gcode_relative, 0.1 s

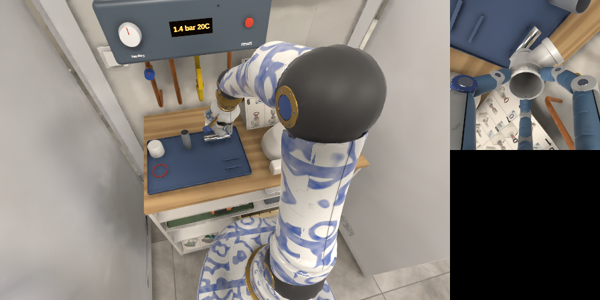R 545 75 180, 42 5 -90, 87 24 42, 44, tips 0 -28 146, 26 15 146, -26 16 146. Base. Camera 14 140 713, 60 -9 -80, -14 -99 0

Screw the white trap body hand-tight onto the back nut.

G91 G1 X8.8 Y-20.2 Z7.8 A-3.5 B-1.1 C5.2 S29.0
